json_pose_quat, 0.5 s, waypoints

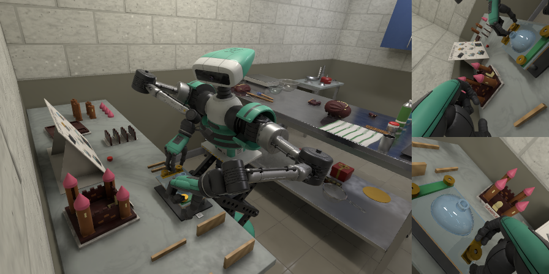R 339 61 89, 0 -2 -100, 96 26 -1, 40, tips 11 17 124, 24 71 125, 6 72 126, -10 41 62, -21 39 58. L 519 366 187, 39 -13 -91, -4 99 -16, 16, tips 17 -26 107, 17 -69 108, 6 -44 74, -10 -40 66, -21 -39 60. Base. Camera 770 787 658, -55 -70 -45, -80 59 7
{"right": {"position": [0.339, 0.061, 0.089], "rotation": [0.007, 0.606, 0.795, -0.010], "gripper": 0.040, "thumb": [0.011, 0.017, 0.124], "index": [0.024, 0.071, 0.125], "middle": [0.006, 0.072, 0.126], "ring": [-0.010, 0.041, 0.062], "little": [-0.021, 0.039, 0.058]}, "left": {"position": [0.519, 0.366, 0.187], "rotation": [0.199, -0.038, 0.976, -0.076], "gripper": 0.016, "thumb": [0.017, -0.026, 0.107], "index": [0.017, -0.069, 0.108], "middle": [0.006, -0.044, 0.074], "ring": [-0.010, -0.040, 0.066], "little": [-0.021, -0.039, 0.060]}, "base": [0.000, 0.000, 0.000]}

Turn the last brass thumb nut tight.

{"right": {"position": [0.339, 0.060, 0.090], "rotation": [0.003, 0.170, 0.985, -0.010], "gripper": 0.036, "thumb": [0.014, 0.021, 0.124], "index": [0.024, 0.072, 0.125], "middle": [0.007, 0.072, 0.125], "ring": [-0.010, 0.041, 0.066], "little": [-0.021, 0.039, 0.059]}, "left": {"thumb": [0.017, -0.025, 0.107], "middle": [0.006, -0.044, 0.073], "little": [-0.021, -0.039, 0.059]}}
